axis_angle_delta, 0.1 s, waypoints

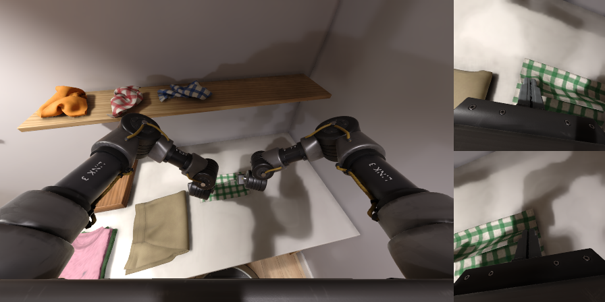R 552 -97 856, 58 6 -81, 9 -100 -1, 2. L 516 126 854, 56 15 -82, 27 -96 0, 1. Base. Head 0 48. Camera 129 0 1529, 67 0 -74, 0 -100 0

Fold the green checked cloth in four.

right position: -2.0 -0.5 -2.0; rotation: -0.10 0.99 0.09 2.2; gripper: 0.3
left position: -2.0 -0.5 -2.0; rotation: -0.10 0.81 0.57 2.5; gripper: 0.2
base: 0.0 0.0 0.0
head: -0.1 0.0
